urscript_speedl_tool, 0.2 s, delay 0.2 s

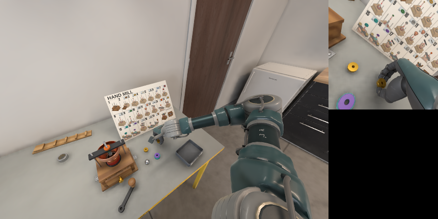R -32 557 410, 0 100 0, -56 0 83, 19, tips 14 30 124, 23 64 125, 6 63 125, -10 43 56, -22 42 50. Base. Camera 587, 0 61 79, 100 0 0

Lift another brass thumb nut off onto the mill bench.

speedl(in_tool([0.002, 0.001, 0.004, 0.00, 0.00, 0.00]), a=5)
rq_move(246)
set_thumb([0.000, 0.000, 0.000])
set_index([0.000, 0.000, 0.000])
set_middle([0.000, 0.000, 0.000])
set_ring([0.000, 0.000, 0.000])
set_little([0.000, 0.000, 0.000])
set_base([0.000, 0.000, 0.00])
